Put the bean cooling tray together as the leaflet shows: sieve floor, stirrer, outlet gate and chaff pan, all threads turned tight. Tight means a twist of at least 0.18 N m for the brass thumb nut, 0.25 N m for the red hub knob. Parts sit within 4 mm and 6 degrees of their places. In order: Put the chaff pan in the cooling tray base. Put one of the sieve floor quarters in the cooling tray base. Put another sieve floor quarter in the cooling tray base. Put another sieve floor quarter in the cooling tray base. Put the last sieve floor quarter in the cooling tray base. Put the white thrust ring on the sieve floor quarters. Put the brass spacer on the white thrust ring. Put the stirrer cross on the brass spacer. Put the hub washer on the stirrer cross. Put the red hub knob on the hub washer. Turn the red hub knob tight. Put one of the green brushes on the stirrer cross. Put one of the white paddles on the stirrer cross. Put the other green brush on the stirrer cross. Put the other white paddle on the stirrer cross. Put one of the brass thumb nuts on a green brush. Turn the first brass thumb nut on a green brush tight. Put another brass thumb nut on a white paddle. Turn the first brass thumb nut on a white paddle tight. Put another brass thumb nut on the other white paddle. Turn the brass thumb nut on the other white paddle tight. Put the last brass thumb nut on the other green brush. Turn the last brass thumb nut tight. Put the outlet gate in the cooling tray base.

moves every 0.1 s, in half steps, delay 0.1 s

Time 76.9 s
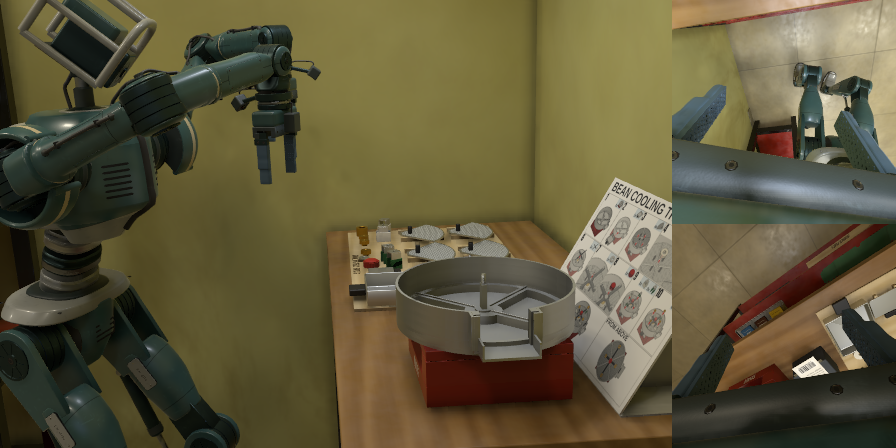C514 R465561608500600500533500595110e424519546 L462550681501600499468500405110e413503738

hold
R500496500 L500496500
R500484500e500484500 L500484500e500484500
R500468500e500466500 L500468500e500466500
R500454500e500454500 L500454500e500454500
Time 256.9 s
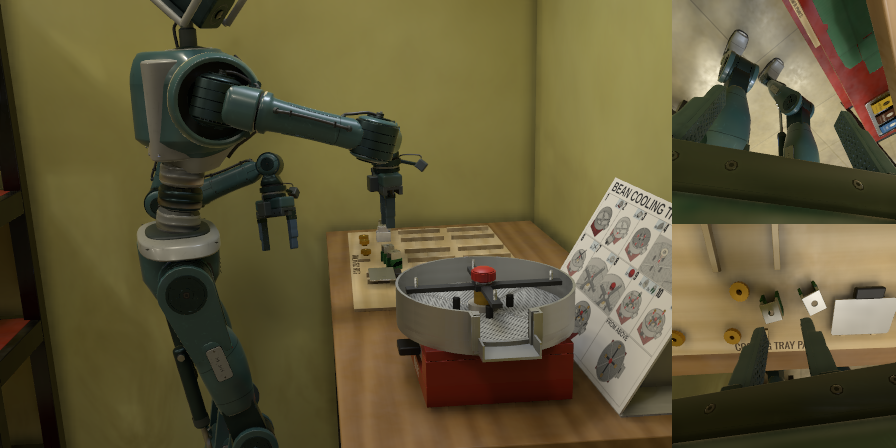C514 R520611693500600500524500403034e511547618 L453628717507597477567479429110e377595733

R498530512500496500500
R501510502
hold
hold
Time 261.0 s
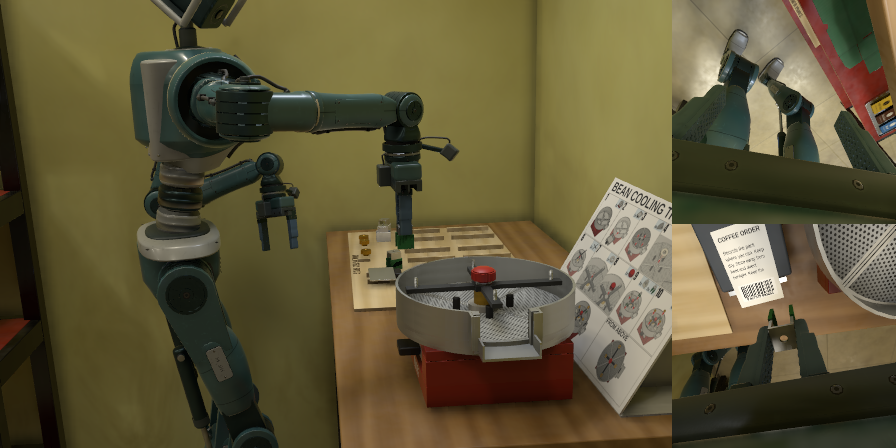C514 R523581570500600501508501400023e457521537 L453628717507597477567479429110e377595733

R502474370498504501500
R503478372498504501500e465496492
R501488379500504500500e477500496
R500502392500504500500e488500498
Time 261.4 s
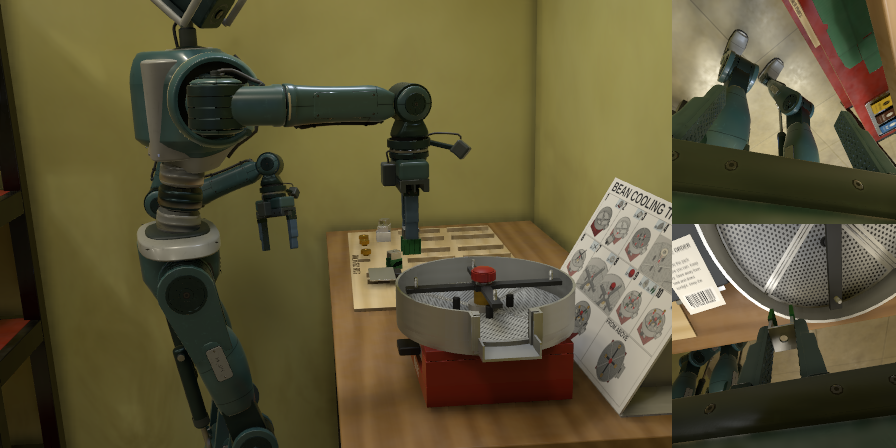C514 R524578543500600501505501400023e449520536 L453627717507597477567479429110e377595733

R500524425e497502499
R501536459497502499500
R503528486
hold
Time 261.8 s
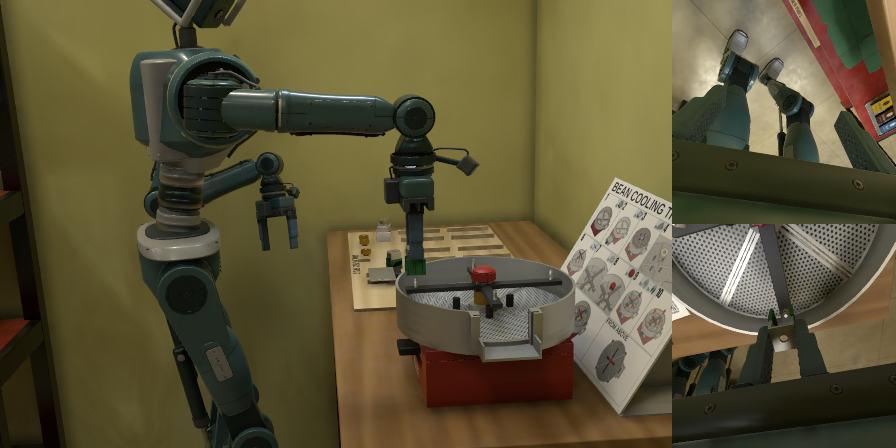C514 R524583535500600500504500400023e449520536 L453628717507597477567479429110e377595733

hold
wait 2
R500500500
R500504500
R498508501
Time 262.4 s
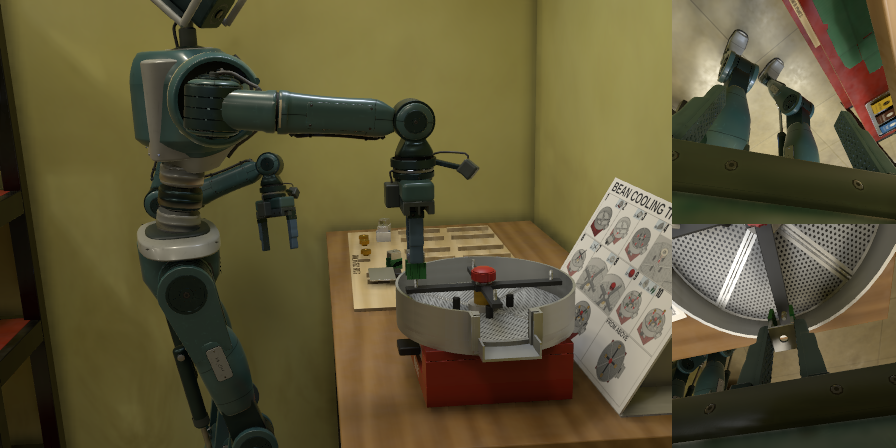C514 R524583535500600500504500400023e449520536 L453628717507597477567479429110e377595733

R498510501
R500510500
R500510500
R500510500500498500500
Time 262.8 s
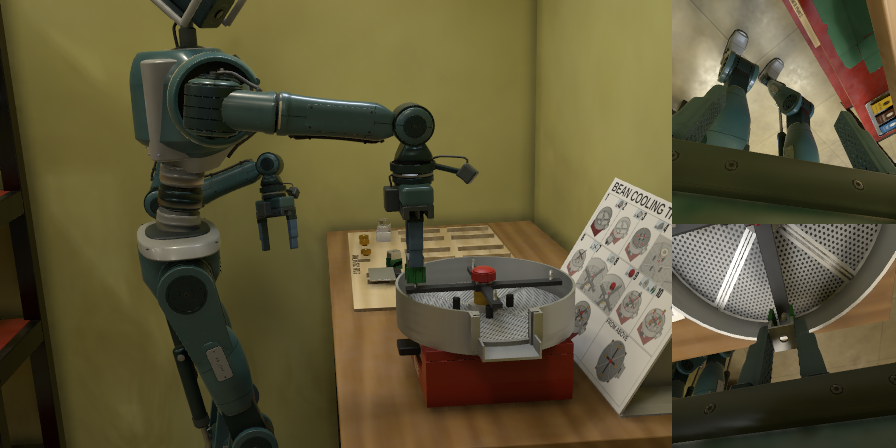C514 R524585535500600500504500400023e449520536 L453628717507597477567479429110e377595733

R500512500
R500512500
R500510500
R500510500
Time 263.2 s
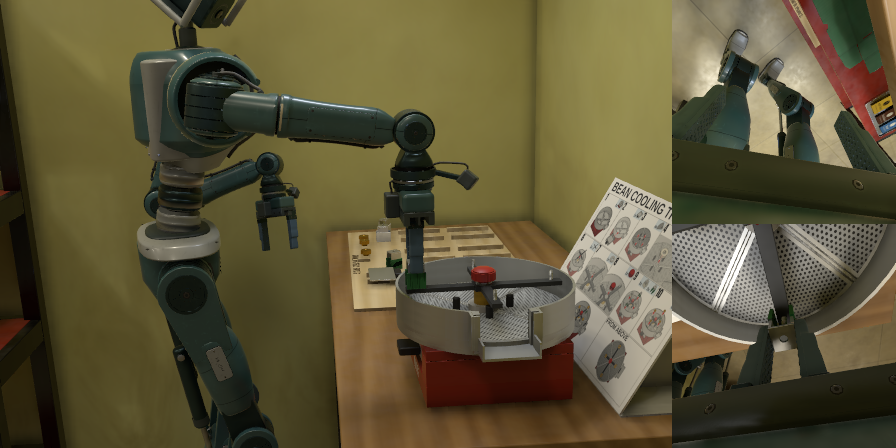C514 R524588535500600500505500400023e449520536 L453628717507597477567479429110e377595733

R500510500
R500512500
R500512500
R500510500
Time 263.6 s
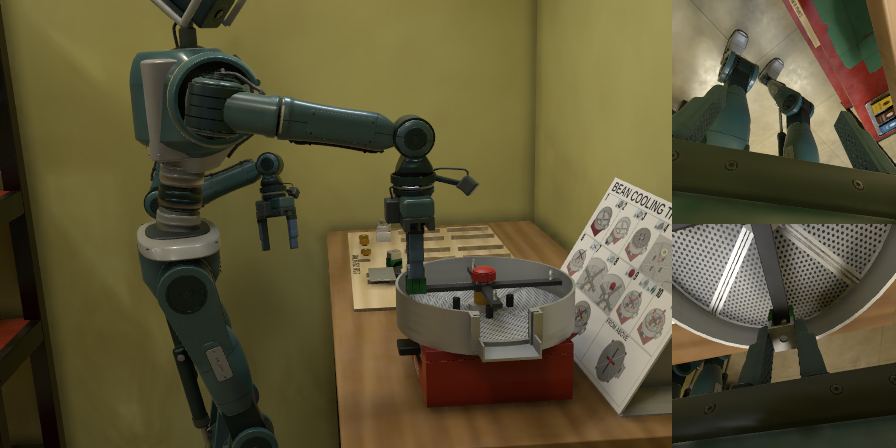C514 R524590535500600500505500400023e450520536 L453628717507597477567479429110e377595733

R500510500
R500510500
R500512500
R500512500
